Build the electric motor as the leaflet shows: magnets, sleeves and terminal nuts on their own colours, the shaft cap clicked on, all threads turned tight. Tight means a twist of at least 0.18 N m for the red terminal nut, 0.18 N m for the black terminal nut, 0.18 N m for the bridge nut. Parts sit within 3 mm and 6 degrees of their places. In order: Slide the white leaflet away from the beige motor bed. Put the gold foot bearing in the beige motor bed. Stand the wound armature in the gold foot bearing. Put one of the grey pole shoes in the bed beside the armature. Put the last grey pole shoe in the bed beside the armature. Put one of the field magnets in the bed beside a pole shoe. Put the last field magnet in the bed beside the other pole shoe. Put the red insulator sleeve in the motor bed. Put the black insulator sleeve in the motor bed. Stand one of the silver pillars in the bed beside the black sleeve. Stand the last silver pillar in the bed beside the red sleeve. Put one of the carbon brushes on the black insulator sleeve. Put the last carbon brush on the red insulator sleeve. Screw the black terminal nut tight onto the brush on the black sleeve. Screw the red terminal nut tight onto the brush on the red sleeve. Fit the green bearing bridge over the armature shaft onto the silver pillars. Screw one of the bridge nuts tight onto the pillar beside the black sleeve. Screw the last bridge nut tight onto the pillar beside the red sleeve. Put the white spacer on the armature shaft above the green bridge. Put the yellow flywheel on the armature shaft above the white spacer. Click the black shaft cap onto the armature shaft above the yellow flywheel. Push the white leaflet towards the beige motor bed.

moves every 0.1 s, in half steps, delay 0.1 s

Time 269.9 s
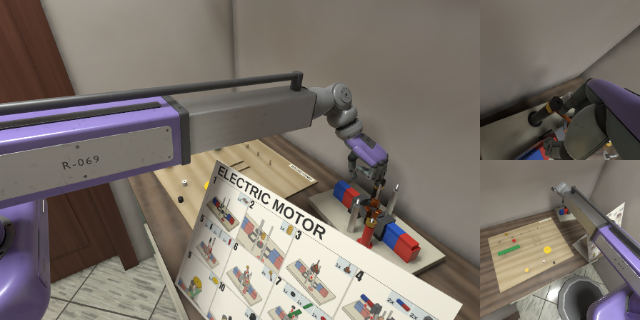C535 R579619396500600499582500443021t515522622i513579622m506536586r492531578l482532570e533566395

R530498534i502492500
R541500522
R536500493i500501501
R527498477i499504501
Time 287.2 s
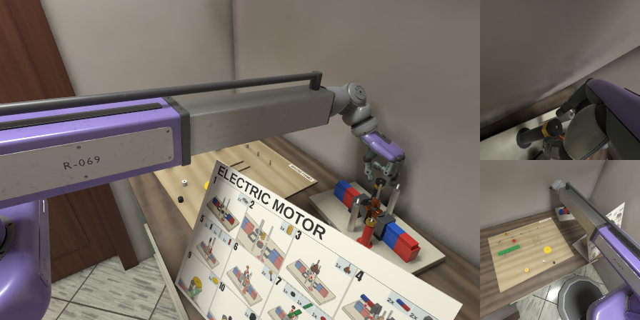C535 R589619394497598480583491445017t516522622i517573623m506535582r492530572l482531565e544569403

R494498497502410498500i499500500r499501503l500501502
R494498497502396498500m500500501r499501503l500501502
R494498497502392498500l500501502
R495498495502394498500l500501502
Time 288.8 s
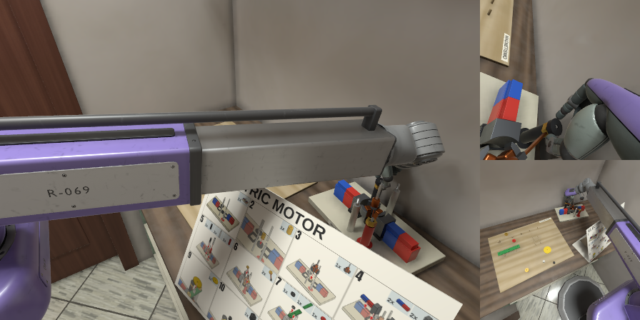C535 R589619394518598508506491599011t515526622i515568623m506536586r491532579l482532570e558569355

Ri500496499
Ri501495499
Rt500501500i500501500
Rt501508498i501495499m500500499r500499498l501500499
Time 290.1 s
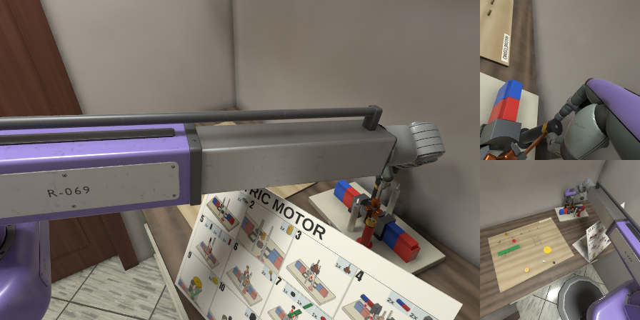C535 R589619394518598508506491599004t515529621i517563622m507533577r492529570l484530560e558569355

R498496500500510500500i500474490m500499496r500499496l500500498
R498496500500530500500m500500496r500500496
R500496500500546500500t505525490l500501499
R500496500500552500500
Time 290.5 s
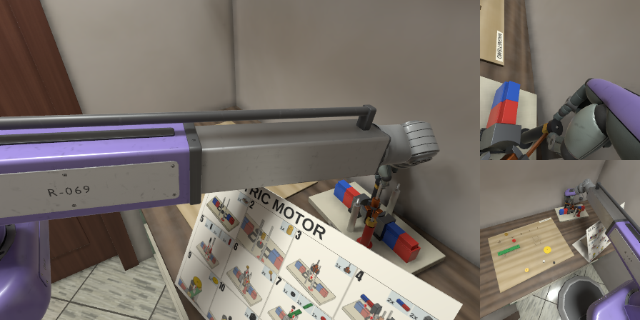C535 R589619394518598506517491598003t514529621i518562622m507532572r492528566l484530557e556569356

R500496500500552500500t507526490i502475491m500500498r500500497
R500496500500554498500
R502496500500554498500
R502496500500554498500
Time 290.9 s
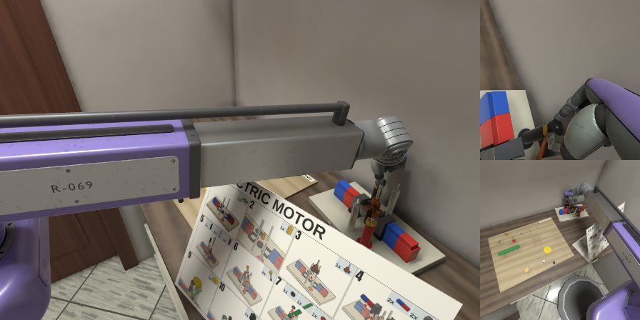C535 R589619395519598500550491586003t514529622i516562622m507532570r492528564l483531556e546569360

R502496498500546498500
R503496494498534498500
R503496493498524498500
R503496493500520500500
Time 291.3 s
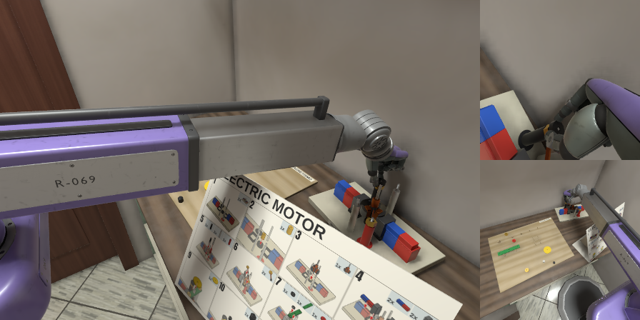C535 R588619395518598495571491570001t518530622i517560622m507532570r492528564l483531556e539569366

R503496493500518500500
R503496493500518500500
R504496491498526498500
R504496491498538498500
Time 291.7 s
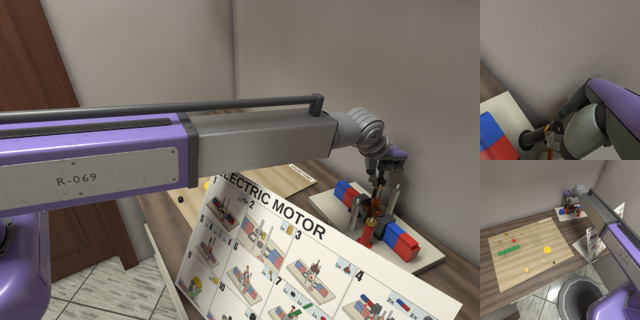C535 R588619395517598493579491561001t517530622i517560622m507532570r492528564l483531556e538568369

R504496491498542500500
R504496491500534500500
R504496491500524500500
R504496491498520500500
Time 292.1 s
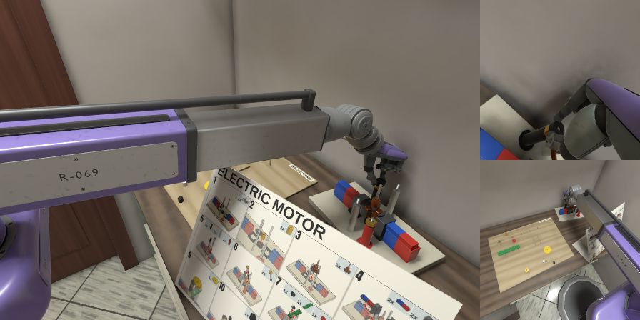C535 R589619396515598489590491542001t516530622i517560622m507532570r492528564l483531556e535568375

R504496491498520500500
R499498496500498500500
R499498496
Rt507526488i503478492
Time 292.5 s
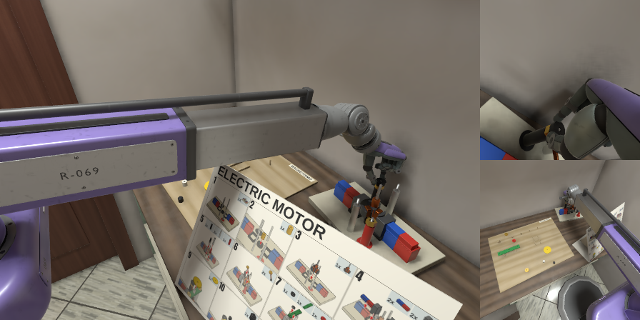C535 R589619396514598489592491537001t515530622i517560622m507532570r492528564l483531556e535568377

hold
R502498492500500500500
hold
R502496492500510500500
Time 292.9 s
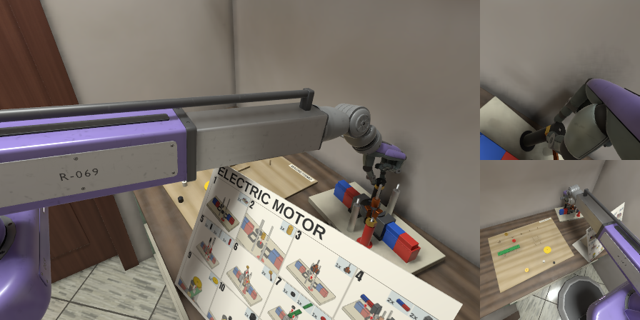C535 R589619396514598489592491539001t515530621i516560622m507532570r492528564l483531556e535568376

R501496494500520500500
R503496494500518500500
Rt500522491i505474489
Rt496512496i505475489
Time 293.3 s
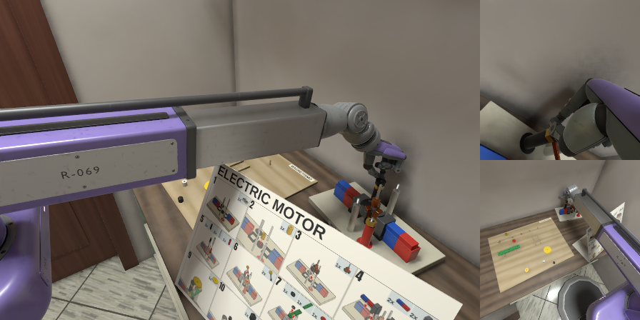C535 R589619397513598489595491531000t523549614i517555621m507532570r492528564l483531556e535568379

hold
Rt496511496i505475489
R498498498500500500500t496512495i505474488
hold
Rt495513494
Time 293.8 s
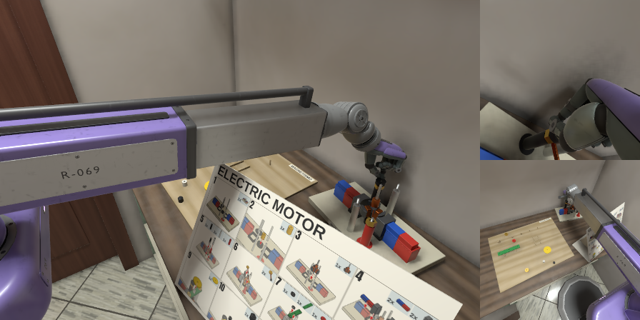C535 R590619397514598489595490530000t524550616i517555621m507532570r492528564l483531556e535568379

Ri505474487
hold
R498498498500500500500
Rt495512493i505474488
R498498498i504475488
Rt495511493i504476488
Rt497510493
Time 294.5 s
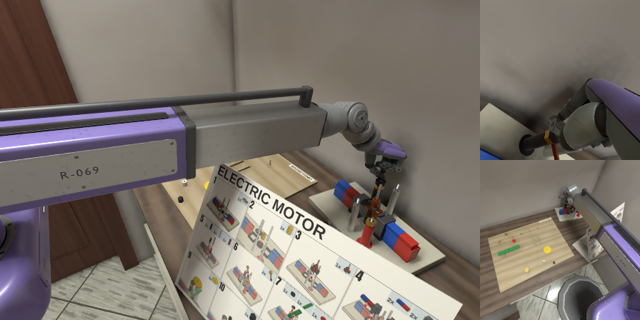C535 R590619397514598489595490530000t525550617i517554621m507532570r492528564l483531556e535568379

R497500493t496504496i502484493m500501503r500501501l500500502
R494500489498500502500t493487502i498503501m500502509r500500503l500500505
R494500489t492473505i495519503m500503515r499502510l500500510
Rt492472505i492523503m500503513r499501507l499500508
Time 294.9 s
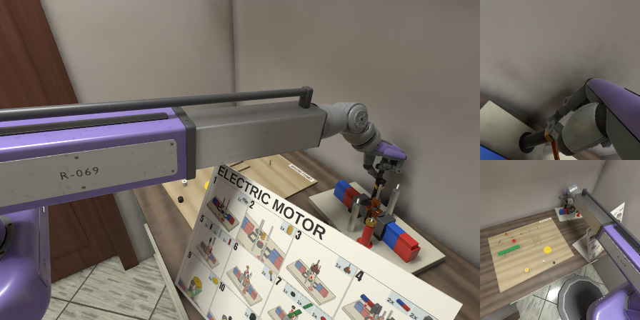C535 R589619396514598489595491530000t525544616i521556621m507533576r492529567l483531559e535568379

Rt490474504i495518501r499501504
Rt495490501i498506500r500501503l500501502
Rt497499501i499500500m500501501r500501503l500501502
Rt500503500r500501503l500501502
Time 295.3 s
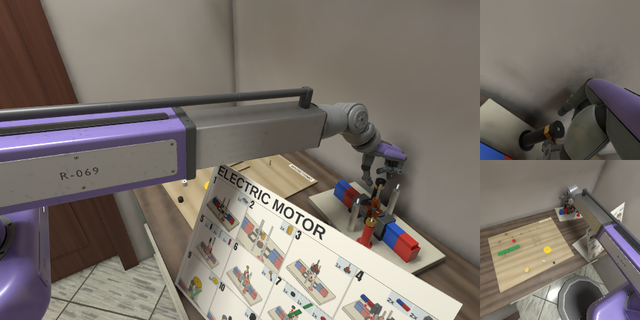C535 R589619396513598488595491530024t515517621i514576623m507536586r491530575l482531566e535568378

Rt500503500r500501502l500501505
Rt500503500i500499500
Rr500500501l500500502
R499498496502500502500l500500501
R502498490508498510500i501499500
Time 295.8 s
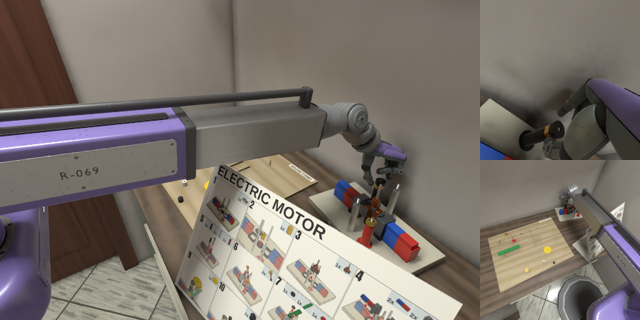C535 R589619396513598488595491530019t515521621i514575623m507537586r491532578l482532570e535568378

R505496487515498515500
R505496487519498520500i500499500
R503496493515500517500t500501501i500499500
R501498496510500512500
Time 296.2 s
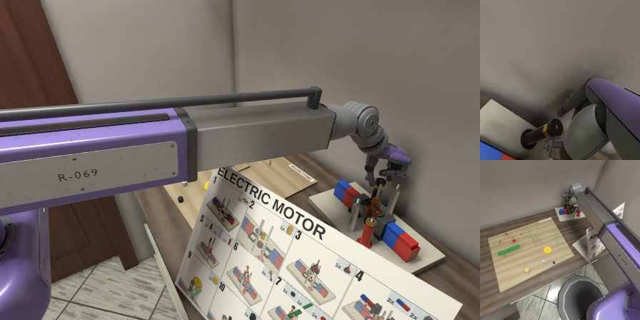C535 R589619394505600496595497531018t515522621i515573623m507537587r491531579l482532570e539567374

Rt500501500
hold
hold
R500496498500500498500t499503500i500493499
Rt500504500i501491499
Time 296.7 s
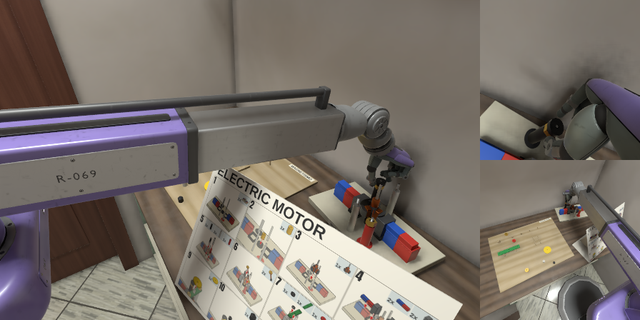C535 R589619394500600500595500531017t515523622i515573623m507537587r491531579l482532570e541566372

Rt500504500i501494499
Rt500504500i500499500
Rt500504500
Rt500499500
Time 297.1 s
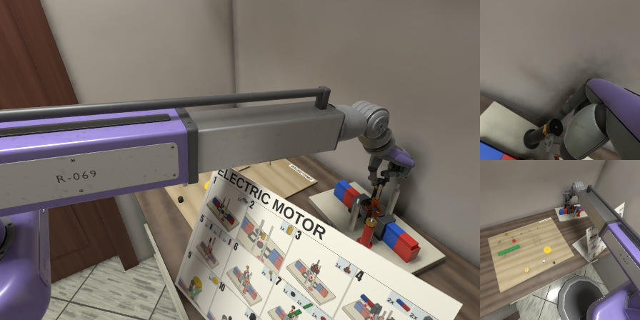C535 R590619394500600500595500531009t515527622i515566623m507537586r491531579l482532570e541566372

R498498498i500499500
hold
Ri500498500
hold
Ri500498500
Ri501496499
Rt501506499i501495499r500500499
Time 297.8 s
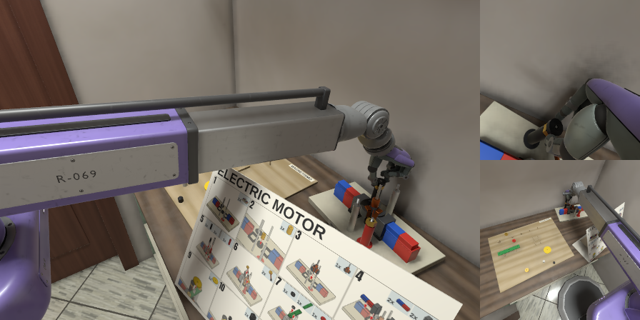C535 R590619394500600500595500531010t515526622i515564623m507537586r491531579l482532570e541566372

Rt501517495i502484496m500498497r500499496l501500498
Rt502527490i504474491m500498496l502499496
Rt503528488i505470489m500498496r500499496
R498496498500504500500m500498496r500499496l502499496
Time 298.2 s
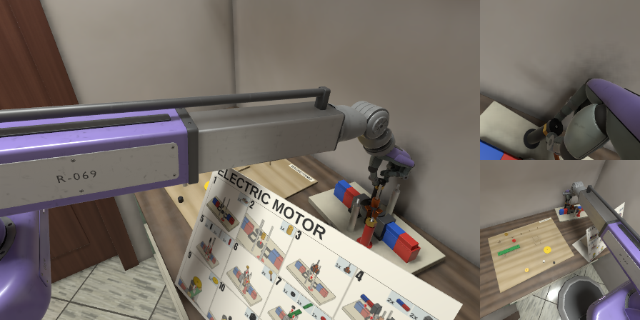C535 R590619394500600500595500531005t515529621i517563622m507535584r492531576l482532568e541566372

R498496500500520500500m500498496r500499496l501499496
R498496500500538500500m500499496r500499496l501499496
R498496500500550500500m500499496r500499496l501500496
R498496498500552500500t506526488m500499496r500499496l501500497
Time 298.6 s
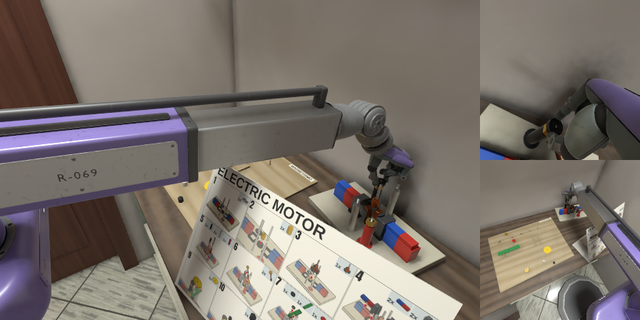C535 R589619394500600500598500519003t514530621i517562622m507533579r492530572l483530563e540566375

R498496498498552500500m500499496r500499496l501500497
R499496496498554500500t509526488i503472489m500499496r500499496l500500498
R499496496498554500500
R499496496500554500500t513527489m500500497r500500496l500501499
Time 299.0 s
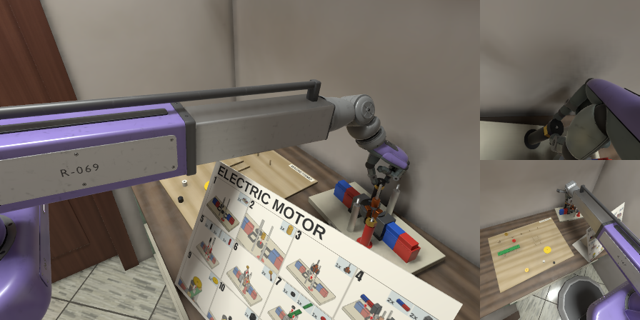C535 R590619394500600500599500485002t509530621i518562622m507532574r492528568l484530559e539566383

R498498498500492500500
Rt515527488m500501498l500501499
Rt517528488m500501498r500501497
hold
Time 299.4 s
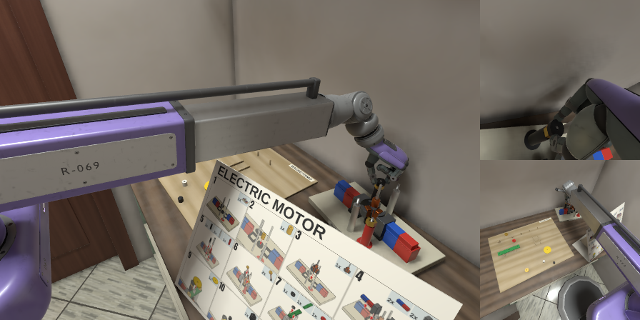C535 R590619394501600500598499479002t510529621i517561622m507532571r492528565l483531557e539566385

hold
Rt511522492i503479493r500500499
R498498498500500500500t504508498i501493498r500499500
Rt500499500i499500500r500500501
Ri499501500
Rt500499500i499500500
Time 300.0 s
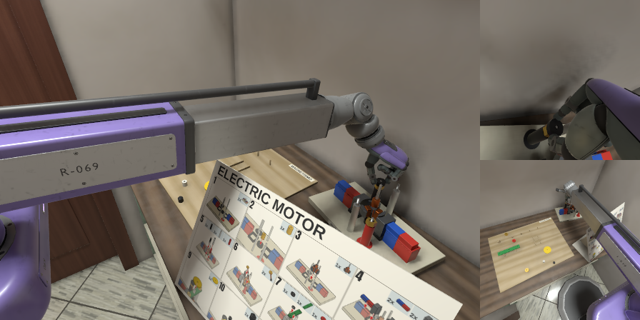C535 R590619394500600500598500481004t511528621i518563622m507533570r492529564l483531556e539566384

Rt501499500i499500500r500500499
Rt501497499i499502500r500500499
Rt502495500i498506501m500500505r500500503l500499504
Rt503494500i498510500m500501507r499501507l500500504
Rt503497501i499507500m500502511r499501505l500500509
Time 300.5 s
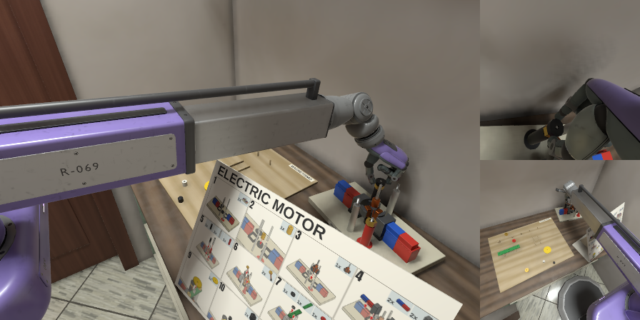C535 R590619394500600500598500481010t511524621i516566623m507533571r493529565l483531557e539566384

Ri500503500m500502507r499500503l500500505
R496486501t501501501m500503505r500501507l499501505
R489466506t501501500m500501503l500502505
R472458521m499501503r500501503
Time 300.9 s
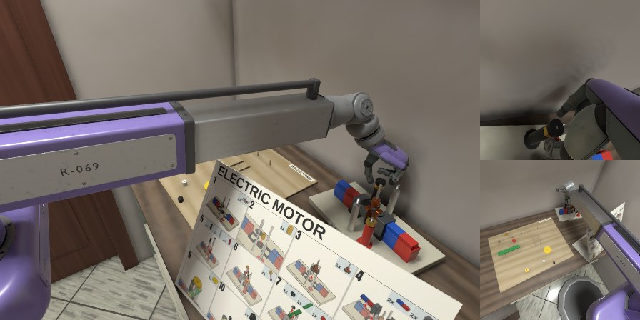C535 R590619394500600500598500480018t514521622i515573623m507535581r492530573l482531564e539566384

R451466542500498500500r500501502l500501504
R432480558t501498500i500502500m500501502l500500502
R422486568500496500500m500500502
R417490572t500499500m500500502l500500501
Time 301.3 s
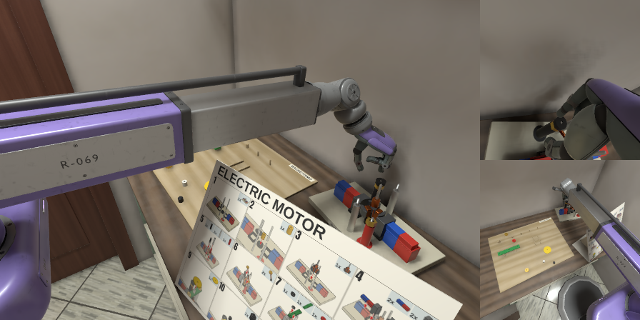C535 R582613401501600500598499481018t515522622i515573623m506536584r492531578l482532569e532561390

R414492575502496500500l500500501
R412494577m500500501
R410494578500496502500
R405494581500496502500
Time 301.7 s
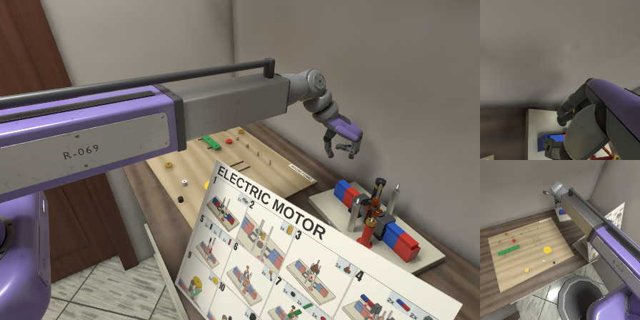C535 R566612416501600500599499483020t515521622i515575623m506536586r492531578l482532570e517560401

R402496583
R402496585502496500500
R400496587
R400498587500496502500
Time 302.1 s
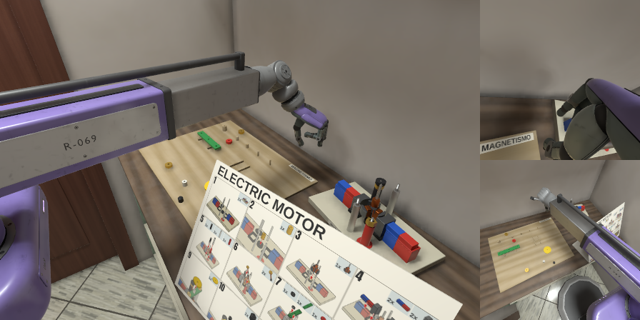C535 R547611432501600500599499485020t515521622i515575623m506536587r492531578l482532570e501559415

R397500588500496502500
R397502590
R397502588502496500500
R402506587502496502500
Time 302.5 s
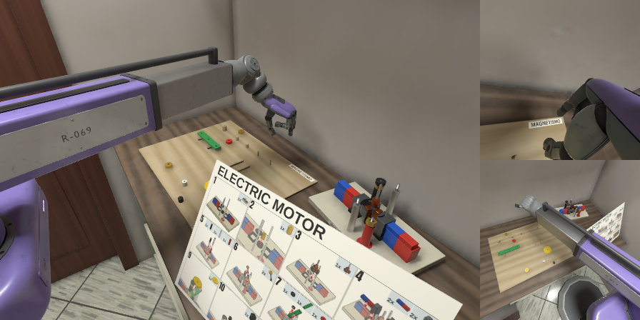C535 R528611450501600500599499488020t515521622i515575623m506536587r492531578l482532570e484559429

R402508585502496502500
R404514583500496502500
R405518579500496500500
R410526576500496500500
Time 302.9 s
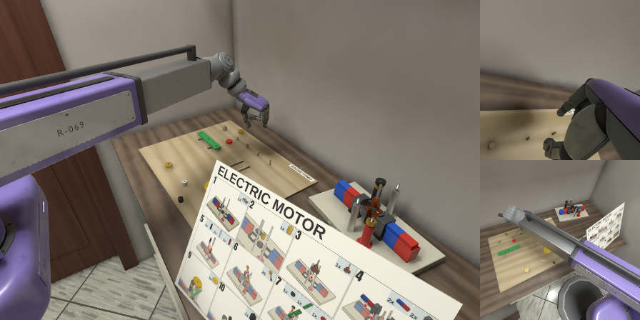C535 R509613466500600500599500490020t515521622i515575623m506536587r492531578l482532570e469561443

R415532573502496500500
R422544566502496502500
R431556560
R449562543
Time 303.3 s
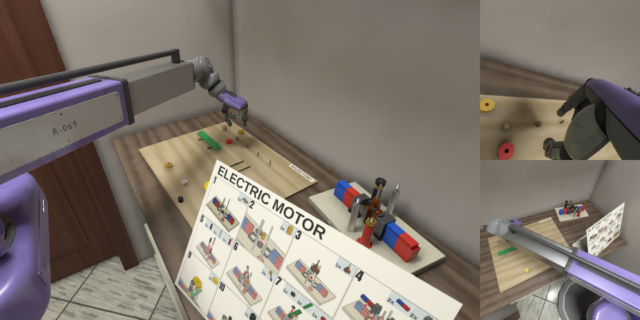C535 R492620481500600500600500492020t515521622i515575623m506536587r492531578l482532570e455567456

R471560525
R486542510
R496522501500498500500
hold
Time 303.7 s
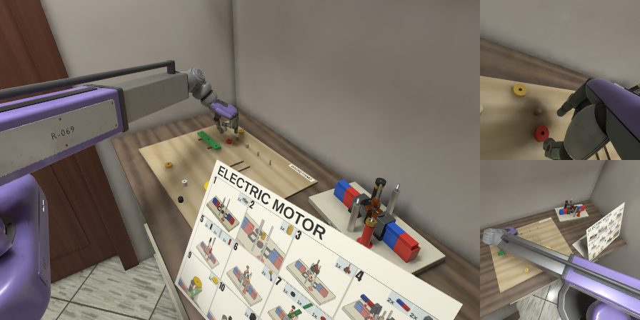C535 R485631487500600500600500493020t515521622i515575623m506536587r492531578l482532570e449577462

hold
hold
R501514496
R503534496502500500500t500502500i500497500
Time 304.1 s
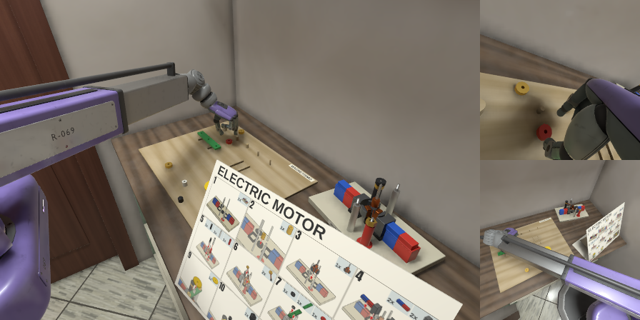C535 R485632488500600500600500494020t515521622i515575623m506536587r492531578l482532570e449577462

R503544496t500505500i500494500
R500540498i500493500
R498522498t500504500i500493499
Rt500504500i500494499
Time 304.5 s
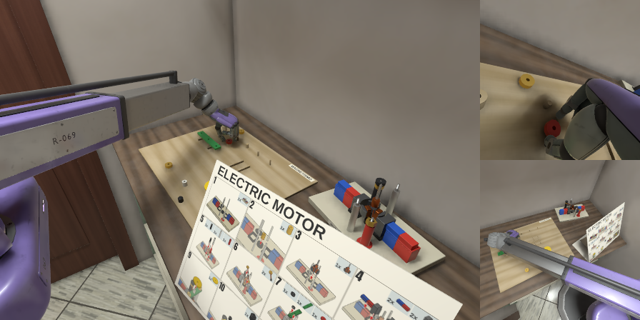C535 R486640487500600500600500494012t515525622i515568623m506536587r492531578l482532570e450584462

R500500498t500504500
R500498498t500500499i500503501
Rt500505499i500498500m500500499r500500499l501500500
Rt501509497i501492498m500498496r500499496l501499497
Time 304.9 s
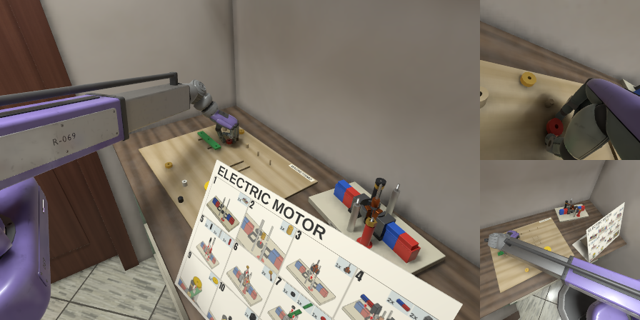C535 R486641487500600500600500494010t515527622i515567623m506536587r492531578l482532570e450585462

Rt501514496i502487497l502499496
Rm500498496r500499496
Rm500498496r500499496l502499496
Rm500498496r500499496l501499496
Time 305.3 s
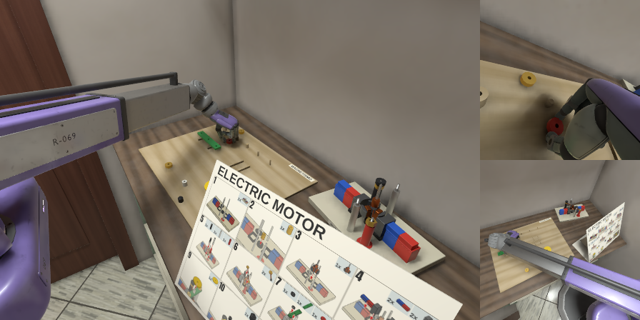C535 R486641487500600500600500494005t516530621i516565622m506534582r492530574l483531566e450585462

Rm500499496r500499496l501499496
R500484498m500499496r500499496l501500496
R500460498m501499496r500499496
R501434496m501499496r500499496l500500498
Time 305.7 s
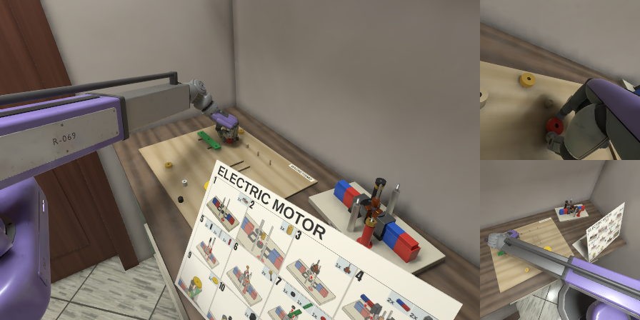C535 R486639487500600500600500494004t516530621i516565622m506533577r492529570l484530560e450584462

R501416494m500499496r500499496l500500498
R504406491500498500500
R509400485m500500497r500500497l500501499
R518402471500494500500
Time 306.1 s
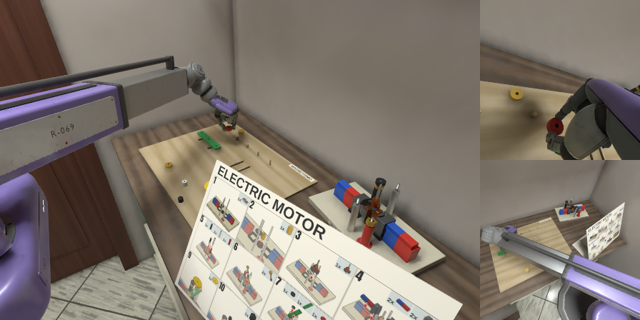C535 R486624487500600501600500494004t516530621i516565622m507532573r492528566l483530558e450572461

R532408451500490500500
R549430424500486500500m500501498r499501498
R568460399500482500500
R577486385500478500500
